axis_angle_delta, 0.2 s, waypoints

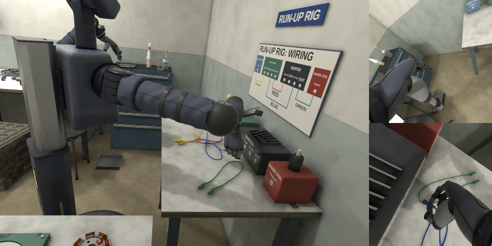R 503 -425 42, 37 22 -90, -60 -69 -41, 0, tips 19 35 106, 19 55 108, 7 45 62, -10 43 56, -22 42 51. L 366 489 318, 0 0 -100, -100 0 0, 96, tips 15 12 123, 21 -106 124, 4 -106 125, -13 -107 122, -28 -104 102. Base. Camera -234 -835 494, 65 66 -38, 74 -67 11

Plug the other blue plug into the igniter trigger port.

right position: 1.4 -1.1 0.0; rotation: -0.43 -0.90 0.03 0.8; gripper: 0.1; thumb: 0.1 1.1 -0.5; index: 0.2 -1.1 -0.7; middle: 0.0 0.0 0.0; ring: 0.0 0.0 0.0; little: 0.1 -0.1 0.1
left position: 0.0 0.0 0.0
base: 0.0 0.0 0.0
